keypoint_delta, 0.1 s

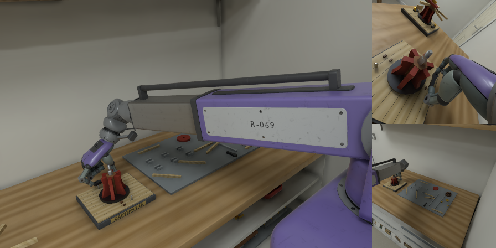R -297 457 699, 0 100 -1, -77 -1 -64, 19, tips 16 20 105, 16 76 105, 6 32 73, -8 29 66, -17 31 58. Base. Camera 498, -3 37 93, 100 7 0

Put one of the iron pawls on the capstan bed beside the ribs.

R501501502487499491510500510t500504499i500495499m500500500r500500498l500500501 B500500500
